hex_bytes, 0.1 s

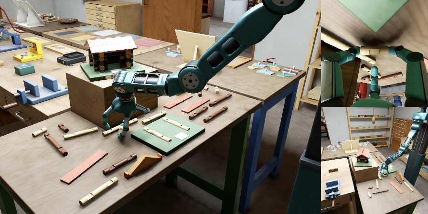R -176 609 1043, -34 94 0, -48 -17 -86, 62, tips 0 -42 152, 36 21 152, -30 17 151. Base. Camera 648, 0 44 90, 100 -1 0

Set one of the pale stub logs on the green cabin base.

86B78474F823806881AD9800800800800800800800800800800800800
